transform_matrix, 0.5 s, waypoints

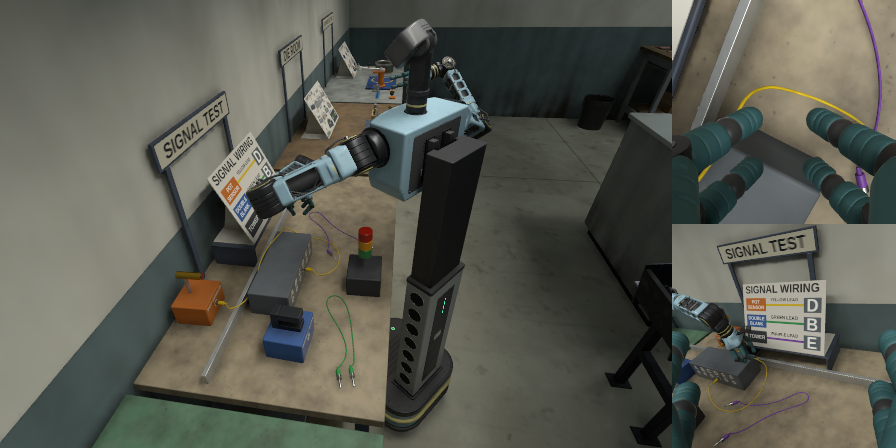R 398 -366 543, 37 91 -16, 89 -40 -21, 112, tips 19 -66 131, 19 66 131, -19 66 131, -19 -66 131. L 406 213 176, 30 -1 -96, -46 -88 -14, 26, tips 18 21 131, 19 -21 131, -19 -22 131, -19 21 131. Base. Camera -585 911 973, 60 -54 -59, -68 -73 -3
right matrix: 0.259 0.892 0.370 0.398 0.069 -0.399 0.914 -0.366 0.963 -0.212 -0.165 0.543; gripper: 0.112; thumb: 0.019 -0.066 0.131; index: 0.019 0.066 0.131; middle: -0.019 0.066 0.131; ring: -0.019 -0.066 0.131
left matrix: 0.837 -0.460 0.296 0.406 -0.480 -0.877 -0.008 0.213 0.263 -0.135 -0.955 0.176; gripper: 0.026; thumb: 0.018 0.021 0.131; index: 0.019 -0.021 0.131; middle: -0.019 -0.022 0.131; ring: -0.019 0.021 0.131
base: 0.000 0.000 0.000

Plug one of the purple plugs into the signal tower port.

right matrix: 0.258 0.893 0.370 0.398 0.069 -0.399 0.915 -0.367 0.964 -0.211 -0.164 0.542
left matrix: 0.885 -0.294 0.361 0.503 -0.278 -0.956 -0.099 0.114 0.374 -0.013 -0.927 0.112; thumb: 0.018 0.022 0.131; index: 0.019 -0.022 0.131
